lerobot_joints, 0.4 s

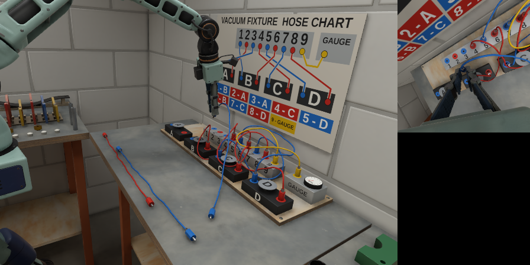R joints -11 46 -33 74 38 54 -4, 700 -66 1018, 29 6 -95, -41 -89 -18, 14. Torso joints 386. Base. Camera -4 -705 1287, 66 66 -36, 72 -69 6
{"j1.pos": -11.3, "j2.pos": 45.7, "j3.pos": -33.1, "j4.pos": 74.3, "j5.pos": 37.6, "j6.pos": 53.6, "j7.pos": -3.7, "grip.pos": 10, "t1.pos": 386.3, "forward.pos": 0.0, "left.pos": 0.0, "turn_left.pos": 0.0}

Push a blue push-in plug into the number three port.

{"j1.pos": -13.1, "j2.pos": 49.8, "j3.pos": -30.9, "j4.pos": 76.8, "j5.pos": 35.7, "j6.pos": 34.9, "j7.pos": -14.8, "grip.pos": 0, "t1.pos": 386.3, "forward.pos": -0.1, "left.pos": 0.0, "turn_left.pos": 0.0}
